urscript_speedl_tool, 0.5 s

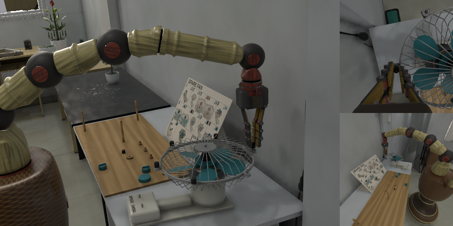R 226 545 1211, 0 100 0, -98 0 -22, 13. Base. Camera 1476, -3 33 94, 100 8 0

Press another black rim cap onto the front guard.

speedl(in_tool([0.001, 0.003, 0.017, 0.00, 0.00, 0.00]), a=5)
rq_move(255)
set_base([0.000, 0.000, 0.000])
